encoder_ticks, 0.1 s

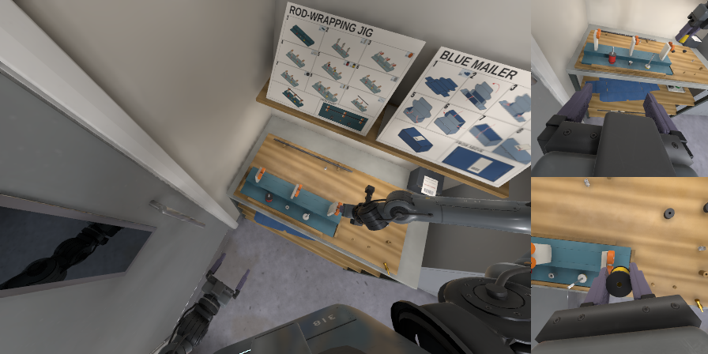R joints 24 82 -80 125 -28 -48 -46, 259 -390 174, 25 -13 -96, -47 -88 0, 36. L joints -52 31 -15 120 -16 4 -2, 201 104 201, 60 -68 -42, -75 -66 0, 94. Torso joints 650. Base. Camera 213 -17 957, 34 -11 -93, -31 -95 0
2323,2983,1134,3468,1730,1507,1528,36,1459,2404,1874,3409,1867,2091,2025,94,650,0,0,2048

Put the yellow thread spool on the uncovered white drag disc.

2391,2890,1101,3489,1616,1429,1613,30,1458,2405,1875,3413,1867,2089,2026,94,649,0,0,2048
